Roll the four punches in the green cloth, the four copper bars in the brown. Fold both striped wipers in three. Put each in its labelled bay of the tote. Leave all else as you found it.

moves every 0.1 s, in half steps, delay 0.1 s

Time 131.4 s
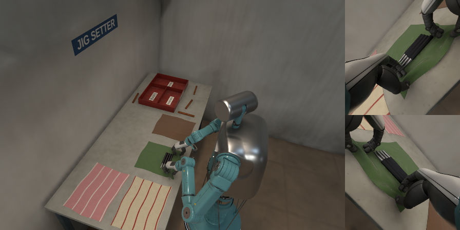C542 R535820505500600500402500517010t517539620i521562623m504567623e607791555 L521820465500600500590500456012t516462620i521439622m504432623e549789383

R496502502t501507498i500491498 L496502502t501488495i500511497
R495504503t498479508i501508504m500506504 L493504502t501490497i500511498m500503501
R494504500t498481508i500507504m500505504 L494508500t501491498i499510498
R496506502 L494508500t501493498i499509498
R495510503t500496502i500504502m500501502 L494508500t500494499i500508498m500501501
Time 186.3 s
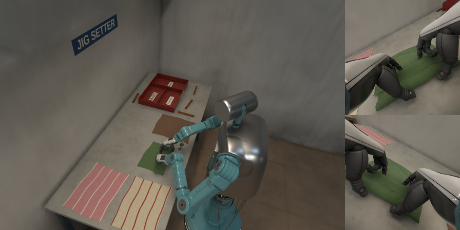C542 R513819506490595471404499528044t515506625i515587625m506543574e599787557 L507820486508595530596501471045t515495625i515413626m506456574e543788394

Rt500501500i500498500m499500500 Lt500488500i501509500m500500497
Ri500502500m500500501 Lt500490499i500508499m500500497
Rt500499500i500499500 Lt500493499m500500497
R499502502t500502500i500495500m501500499 Lt500495499i500504499m500500497
Rt500500499i500499500m501500500 Lm500500497
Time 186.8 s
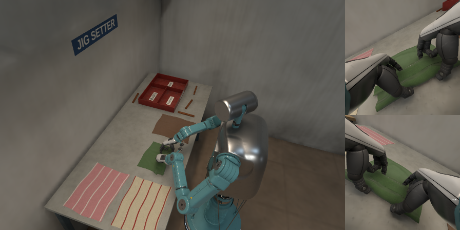C542 R513819506490595471404499528041t515507625i515584625m506543575e599787557 L507819486508595530596501471035t515487624i515419625m506456569e543788394

Rt500501500i500498500 Lt500496500i500503500
Rt500506500i500494500m500500499 L497500500i500503500
Rt500510500i501490499m500500497 Lt500497500i500502500m500500502
R497500500t500511499i501489499 Lt500499500i500501500m500500505
Rt500502500i500503500m500500501 Lt500501500i500500501m500500506
Ri500504500 Lm500500505
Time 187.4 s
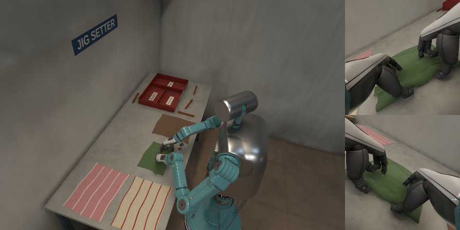C542 R513820506490595471404499528036t515510625i515578625m507544572e599787557 L507819486508595530596501471036t515488624i515419625m506456569e542788394

R500500500t500503500i500504500
Rt500504500i500495500 Lt500498500i500501499
Rt501507499i501490499m500500498 Lt500493500i500505499m500500499
Rt501510499i501487499m500500497 L499500502t501489499i501509499m500500497
Rt501511499i501488499m500500497 Lt501488499i501511499
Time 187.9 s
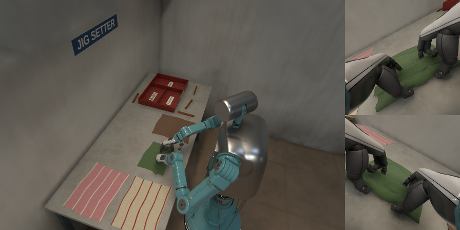C542 R513819506490595471404499528035t515511624i515580625m507544573e599787557 L507819486508595530596501471036t515488624i515419625m506456574e542788394

R498500499i501488499m500500497 L497500500t501488499m500500497
R497500500m500500497 Lt501488499m500500497
Rm500500497 Lm500500497
Rt500512499m500500497 Lm500500497
Rm500500497 Lm500500497
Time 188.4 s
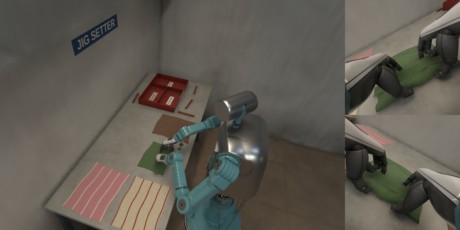C542 R512820506490595471404499529035t515511624i515578625m507544568e599787557 L507819486508595530596501471035t515487624i515420625m506456569e542788394

Rm500500497 Lm500500497
Rm500500497 Lm500500497
Rm500501498 Lm500500497
Rm500501498 Lm500499498
hold
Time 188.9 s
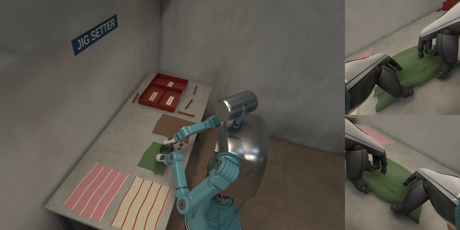C542 R512820506490595471404499529035t515511624i515578625m507544563e599787557 L507819486508595530596501471035t515487624i515420625m506456564e542788394

Lm500499499
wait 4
R504500498502502504500 L501500498503500505500
R505498497505502510500 L504498498505500510500
R508496497505500512500 L507498498507500514500
R507496498505500515500 L507498498505500515500t501488499
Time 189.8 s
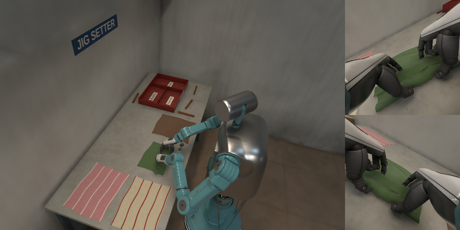C542 R513819506487595472405495529035t515512624i515579626m507545563e600788557 L507819486505595531596505471035t515487624i515420625m506455563e543788393

R507498498505500515500 L507498498504500514500i501511499
R505498497504500514500i501488498 L504498498504500514500t501491499i500508499
R505500497502500513500 L504500498504500514500t501489499i501510499
R505500497504500511500t500507499i500492499m500500501 L506500500504500514500t501493500i500507500m500500501e509502489
R507502498504500511500t500507500m500500503 L507500498504500511500m500500502
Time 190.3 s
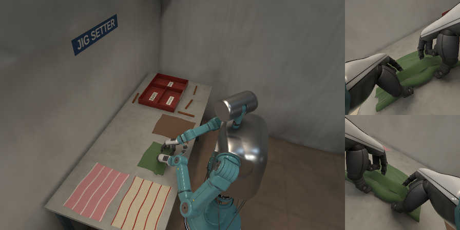C542 R514818505474594476406482529034t515513624i515578625m507545563e605789556 L508818486493593535594518472034t515486624i516420625m506455563e547790390

R507502498503500508500 L507502498503500508500t500493499m500501503
Ri501492500m500499503 Lt500493499i500507499
R501504498500500500500 Li500508499m500501502
Rt500506499i501493499 Lt500493499i500507499
Rt500508499i500493499 Lt500493499i500506499
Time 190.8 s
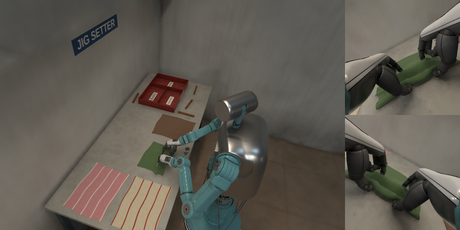C542 R515818505469592478407475528025t515518624i515571625m507544566e608790556 L509818486487592537593525472024t515480624i515427625m506456566e549790388

R499500502m500501498 Lt501492499i501506499m500499499
Rt500503500i500498500 Lm500499498
R499500502m499500500 Lt500496500i500502500
Rm500499502 Lt500499500i500500501m501500500
Rt500501500i500499500m500499503 Lm500501502
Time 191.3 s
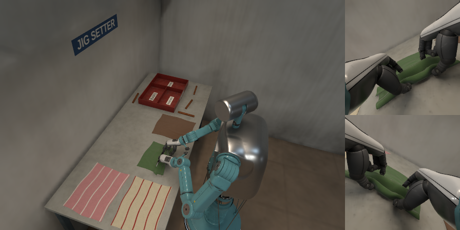C542 R515818505469592478407476528019t515522624i515567625m506544565e608790556 L509818486487592537593525472018t516475623i516430624m506455565e549790388

R499502502m500500503 L497502500m500501503
Rm500500503 Lm500500503
R499502502i500500501m500500503 Lt500500501m500500503
Rt500501500 Lm500500503
Ri500499500m500500502 Lm500500503
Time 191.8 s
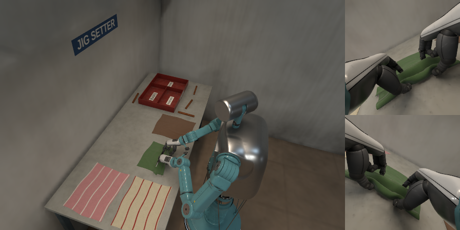C542 R514818505469592478407476528019t515522624i516568625m506543570e608790556 L508818486487592537593525472018t515476624i516430625m507456568e549790388

Rm500500502
Lt500498500m500500502
R500500500i499500500 L500500500t500499500i499500500
R500496500t499500500i500502500m500500502 L500496500498500499500t500501500i499499500m500500502
R500490500498498496500t500499500i500505500e489494509 L500490500497500497500t500503500i500497500m500500502
R500486500497498495500t500499500i500504500e485490511 L500486503497500495500t500502500i500498500
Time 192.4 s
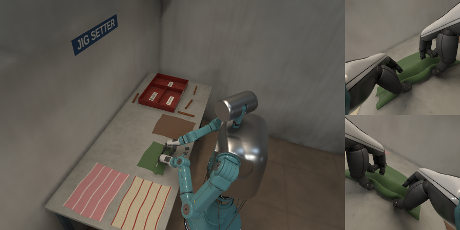C542 R514818505469592478407476528019t515522624i515568625m507543572e608790556 L508818486487592537593524472019t515476625i515430625m507456572e549790388

R500484500497500492500t500500501 L500484503497500492500
R501484498498500490500t500501500i499500500 L500482500496500489500i500501500
R501484498496500489500i500499500 L500484500495500488500
R501486498495500485500 L500486500495500485500t500499500
R500488500496500483500 L502488501495500485500
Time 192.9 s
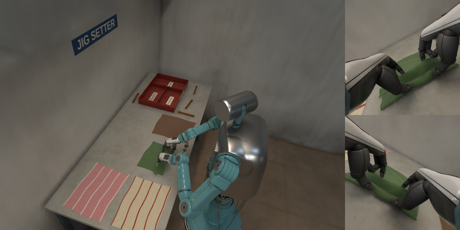C542 R515814505475594476406482528021t515522625i515572625m507543574e604788558 L509814486493594534594517472021t515478625i515428625m507456574e545789391

R503490500496498483500 L503490500496500483500
R503492500495498485500 L501492498495500485500
R503492500495500485500 L503494497495500485500i500501500
R501494498496500483500t500504499i500496499 L503494500496500483500
R503496497496500483500t500501500i500499500 L503494500494500482500t500499500
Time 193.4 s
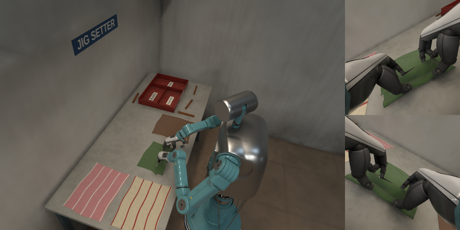C542 R516811505490595471404498528020t515522624i515571625m507543574e599786558 L510812485508595530596501471020t515477625i515429625m507456574e542787394

R503496500496500483500t500503500i500497500 L504496498493500483500
R503496500495500485500t500506499i500494499m500500498 L504498498495500485500
R503498500495500485500t500499500i500501500m500500501 L503498500495500485500
R504498498495500485500i500502500 L501498498495500485500
R503498500496500486500 L501498498496500489500
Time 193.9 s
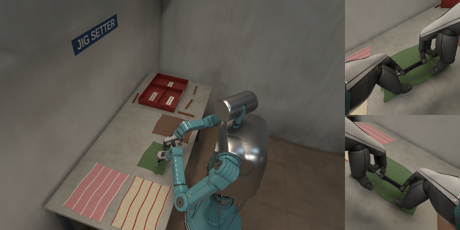C542 R517811504503594467405513528013t515527624i516567625m507543573e594785557 L511811485522594525595486471019t515477625i515429625m507456574e539786397

R501500498498500490500 L503500500498500493500
hold
R500500500 L500500500500500497500
hold
hold
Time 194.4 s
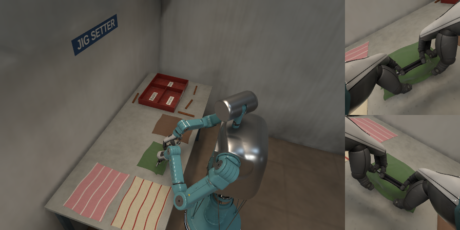C542 R518810504510593465406521528018t515524624i516569625m507543575e592784557 L512810485527593523594480472019t515477625i515429625m507456574e538785399

hold
hold
hold
R501500498
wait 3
L501500498
R503500500 L503502497
R506500500498502499500 L505502497
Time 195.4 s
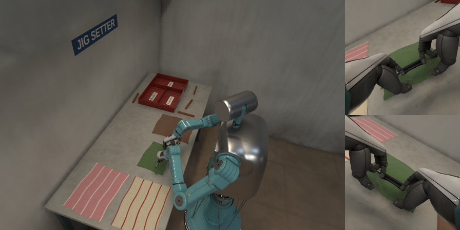C542 R518810504510593465406521528018t515523624i516569625m507543575e592784557 L512810485528593524594479472019t515477625i515429625m507456574e538785399

R507502498 L507502498498500499500
R508504497500500497500 L507504498500500497500
R510506498500500497500 L508504499500500497500
R508506497498500496500 L508506497
R507506498 L508506497500500497500
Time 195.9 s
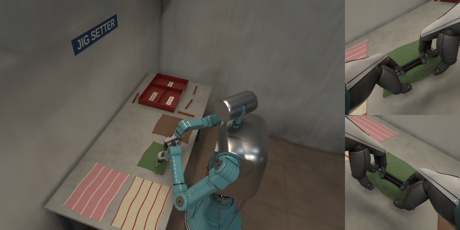C542 R520811503511593464407522528018t515523624i516569625m507543575e593785557 L514811484529593523593478472019t515477625i515429625m507456574e539786398

R506508500 L507508498
R506508500 L504508498
R504508498 L504510498
R503510500 L504510498
R503510500 L501510498
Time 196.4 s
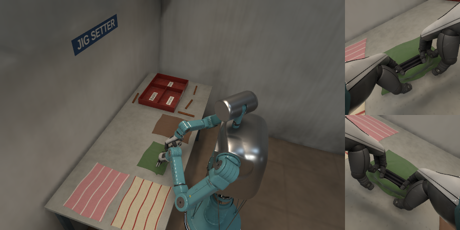C542 R522813503512592464407524528018t515523624i516569625m507543575e594786556 L515813483530592523593476472019t515477625i515429625m507456574e540787397

R502510501 L500508500
R500508500 L500508500
hold
R500502500498500499500
Li499499500
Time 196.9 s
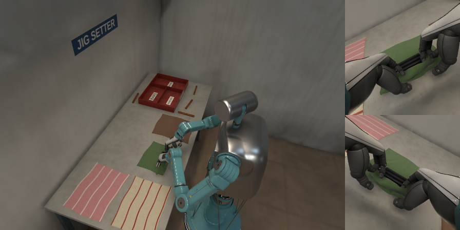C542 R522815503513592464407524528018t515523624i516569625m507543575e595786556 L516815483530592523593477472018t515477625i516431625m507456574e541787397

hold
hold
hold
R498500499
R497500500 L497502500i500498501
R493500502 L493502502
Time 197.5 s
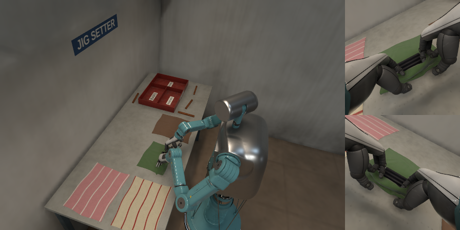C542 R522815503513592463407524528018t515523624i516569625m507543575e595786556 L516815483530592523593476472018t515477625i515431625m507456574e541787397

R490500502 L490502505
R489500504i499501501 L489502504i499496501
R489500504i499502501 L489502504498500499500
R489502504 L489504504i499494501
R489502504 L489504504i499494501e490494502
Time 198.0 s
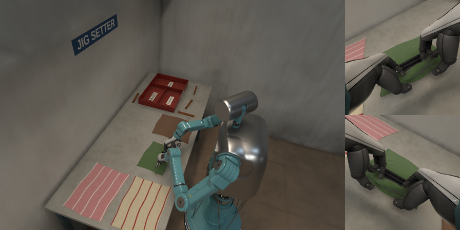C542 R520815504513592463407524528018t515523624i515569625m507543575e594786556 L514815484530592523593476472017t515477625i515433625m507456574e540787398

R489502504i499502500 L489504504i499494501
R490500502502500501500i500501500 L489502504
R490500502i500501500 L489500504i499496500
R489500504e489492504 L489500504
R489500504 L489502504
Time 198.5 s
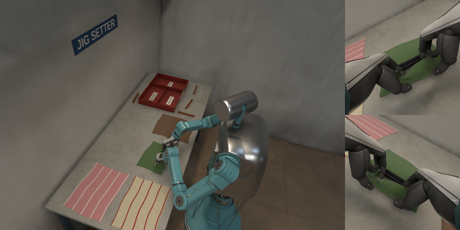C542 R517815504513592464407524528018t515523624i515570626m507543575e592785556 L511815485531592523593476472019t515477625i515429626m507456574e538785399

R489500504 L489502504i500497500
R490500502 L490502505i500498500
R489500504501500498500 L490502505
R489502504 L489500504i500498500
R489502504 L490500502i500498500
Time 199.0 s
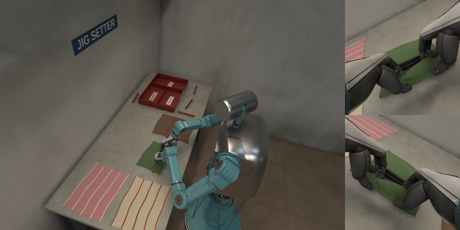C542 R514815505513592464407524528018t515523624i515570625m507543575e590784556 L508816486531592523593476472019t515477625i515429625m507456574e537785400

L493502502i500499500
R496500502i500502500 L494502500
L496500502500498500500
hold
hold
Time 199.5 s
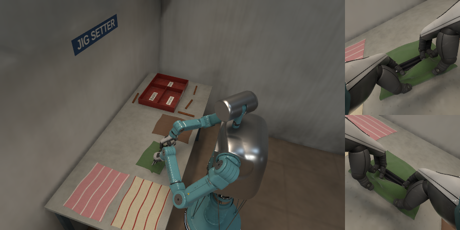C542 R513815506513593464407524528018t515523624i515569625m507543575e589783556 L507816486531592523593476472019t515477625i515430625m507456574e537784401

hold
R499496502i500503500 L500496500499502502500
R499488502502496501500t500497500i500505500 L498488499499504502500t500503499i500496500
R499478504506492505500 L495474496498508506500i500495500
R499470507509488508500t500496500 L494466495495514509500t500503500i500498500
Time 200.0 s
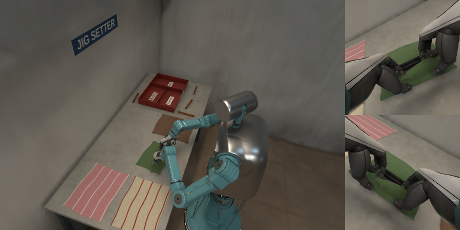C542 R513814506513593465407524528020t515523624i515572625m507543575e588783556 L506814486530593522593476472020t515477625i515428625m507456574e536784401

R496472510509482508500 L492470493494520513500t500503500i500499500
R494478513509480508500t500496500i500502500 L488478492494522513500t500504500i500498500
R491484513511478509500 L484484491495524512500
R488486516511476509500t500497500i500503500 L482486493497524513500t500503500i500498500
R489490519510476506500t500498500 L480488493497524513500t500503500i500498500
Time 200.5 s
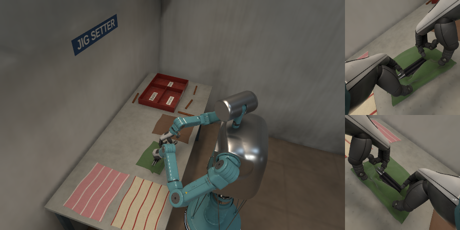C542 R511808509511596475402515515027t515517624i515576625m507543575e587780560 L503808484523596513589484457027t515482624i515424625m507456574e532780399

R489490519509476508500t500497500i500503500 L476490495497524513500i500497500
R489492519509476508500 L474492493496526510500t500503500i500497500
R486492519509476508500t500497500i500502500 L474494493496526510500
R484492521509476508500i500502500 L474494493498526511500t500503500i500498500
R485494524508476507500t500498500i500502500 L473494495499526510500i500498500
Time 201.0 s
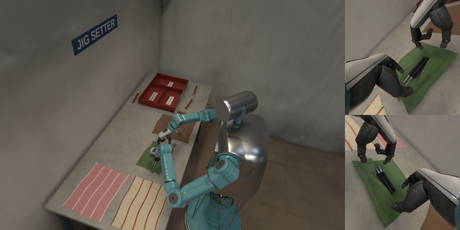C542 R508805514508599486400507494032t515514624i515579625m507543575e586775564 L497805482515599506578492438033t515486624i515420625m507456574e528776396

R485496524506476508500t501498500i500503500 L473496495499526510500t500503500i500497500
R483498522506476508500 L470498495499526510500
R483498522508476507500t500497500i500502500 L470498495498526509500t500502500i500498500
R483498522508474507500i500502500 L470498492498526509500t500502500i500498500
R485498524508474507500t500497500i500502500 L470498492498526509500t500502500i500498500
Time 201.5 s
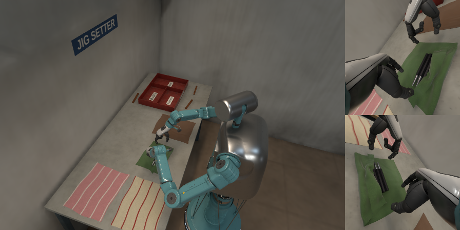C542 R504804521504600494404502472037t515511624i515583625m507543575e585771568 L489804481507600502562497422038t515489624i515417625m507456574e525771394

R485498524508476507500i500502500 L471500494499524507500t500502500i500498500
R487500518505482504500 L477498496500520506500
R494502510503488503500 L484500497499512504500
R496500505502494501500 L493500499500506503500
hold
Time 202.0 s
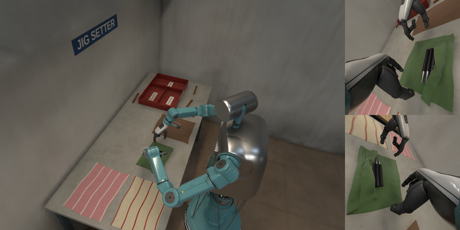C542 R500804526500600499411500455041t515509624i515585625m507543575e584768570 L483804479501600500546499411041t515491624i515415625m507456574e522768393

hold
hold
Rt500499500i500502500
Rt500495501i501507501m499501511
Rt500488501i503511501m498510531
Rt500483499i505516499m498538546
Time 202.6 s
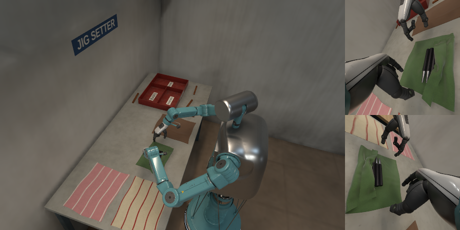C542 R500804526500600500411500454047t515505625i516590626m506543582e584768570 L482804479500600500545500411041t515491624i515415625m507456574e522768393

Rt500485498i505512499m498559537
Ri503508498m500544518
Rm500525502
Rm500512499
hold
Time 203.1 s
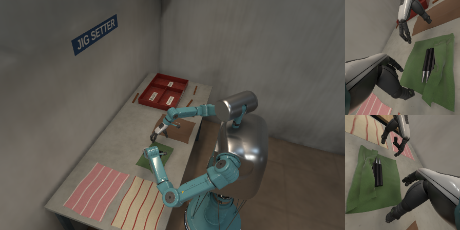C542 R500804526500600500411500454096t515488623i521602625m504600625e584768570 L482804479500600500545500411041t515491624i515415625m507456574e522768393

Lt500501500i500499500m499500501
Lt500505501i501493501m499499512
Lt500512501i504488501m498486535
Lt500517499i505483499m498463546
Lt500515498i505488498m499443536
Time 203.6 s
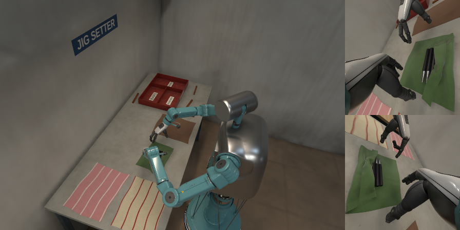C542 R500804526500600500411500454096t515488623i521601626m504606625e584768570 L482804479500600500545500411058t515500625i517405626m505451600e522768393

Li503493498m500458516
Lm500475501
Lm500488499
hold
Rt500501500m500499500 L499500502t500499500m500497500
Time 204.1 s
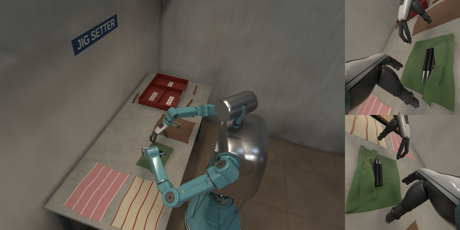C542 R500804526500600500411500454096t515488623i521601626m504606625e584768570 L482804479500600500545500411096t515512623i521398626m504396625e522768393

R498500499500498500500 L499500502500504500500
R496500499500494500500t500504501i500502499 L496500505500508500500t500496501i500498499m500501500
R493500499500490500500t500502501m500497501 L492502506500512500500t500498501m500502501
R492502501500488500500t500504501i500501500m500499500 L491502511500516500500t500496501i500499499
R492504501500486500500t500507502i500501500m500498501 L491502511500518500500t500493502i500499500m500502501
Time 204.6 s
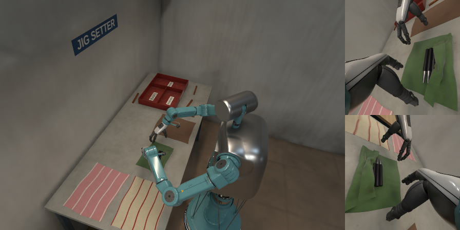C542 R499804526500600500413500450096t515491624i521600626m504604626e583768570 L481804480500600500540500408096t515509624i521400626m504396625e522767394

R492504501500486500500t500503500i500502499m500499499 L489502509500518500500t500497500i500497499m500502499
R489502501500486500500t500502500i500499500m500496500 L489504509500518500500t500498500i500499499m500504500
R489504501500486500500t500502499m500496499 L491506511500516500500t500498499i500500499m500504499
R490506499500488500500t500503500m500495500 L491506511502516501500t500497500m500505500
R492508501500488500500t500504500i501497498m500495500 L489506509502518501500t500496500i500503499m500505500
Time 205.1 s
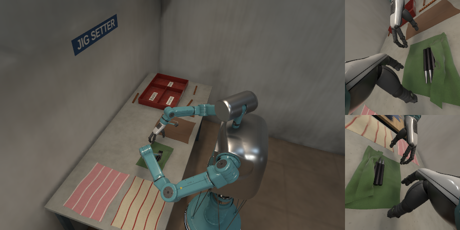C542 R496805526500600500421500439086t516497624i520596627m504600625e580766569 L479805483500600500524500403086t515503624i521404627m504401625e520766398

R492508501500486500500t499504500i501497498m500494500 L491508511500518500500t500496500i500503498m500506500
R489508501500486500500t499504500i500505499m500495501 L491510511500516500500t500496500i500495498m500505500
R489510501500488500500t500504500i500511499m500495500 L489512509500516500500t500496500i500489498m500505500
R489512501500488500500t500504500m500495500 L488512508499518502500t500496500m500505500
R489514501500486500500t500504500i500503499m500495500 L488512511499518502500t500496500m500505500
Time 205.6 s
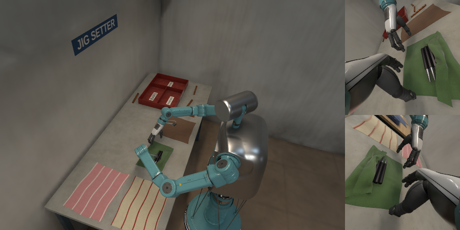C542 R494808526500600500428500431080t515503625i521602625m504592625e577766566 L476808485500600500509500400079t515497625i521398625m504409625e518764404

R489514501500486500500t500508500m500491500 L490514512500516500500t500492500m500505500
R490516502500488500500t500504500m500495500 L489516509500514500500t500496500m500505500
R492516501502490501500t500504500m500495500 L488516508500514500500t500496500m500505500
R490516499500490500500t500503500m500496500 L491516508500512500500t500497500m500505500
R490518502500492500500m500496500 L491518508500510500500m500504500
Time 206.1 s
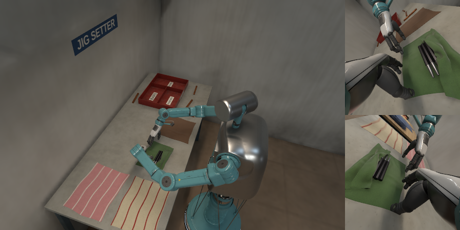C542 R491812526500600500436500423068t515509625i521602626m504583625e574765563 L473812488500600500495500400070t515491625i521396625m504417625e517762412

R493520502500494500500t500503500 L492520506500508500500t500497500
R494520500500494500500t500499500m500499500 L495518506500508500500t500501500i500504501m499500500
R494520500500494500500t500503500i500499501m500499500 L493518505500506500500t500497500i500507502m500501500
R494516500t500501500i500501500 L495518503500504500500t499500500i500504501
R496512502t500502500i500495500 L496514502t500498500i500507500
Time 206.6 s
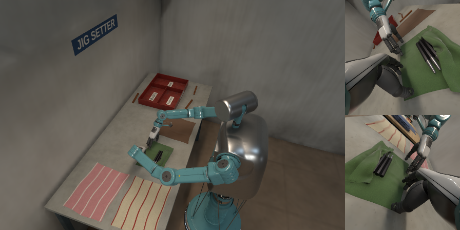C542 R489817526500600500441500419063t515512625i521601626m504580625e571766560 L471817489500600500488500401063t515488625i521401626m504420625e517761419

R499506502500498500500i500490500 L499506502499502502500i500509499
R500502500i500489500 Li500509499
Ri500490500 Li500510500
Ri500490500 Li501500500
Rt500499500i500501500 Lt500495500i500501501m500502500
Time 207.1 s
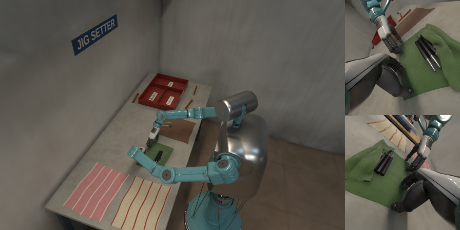C542 R489818527500600500442500419055t515513625i521588626m504579625e570766559 L471818490500600499487499401055t515487625i521414626m504420625e518760421

Rt500505500i500501500m500499500 Lt500499500i500504500m499500500
R500504500t500501500i500497500m500501500 L500504500t500501500i500504500m500499500
R500510500i500495500m500501500 L500510500t500502500m500499500
R500516500t500498500i500497500 L500516500i500499500
R500516500i500497500 L500516500i500503500
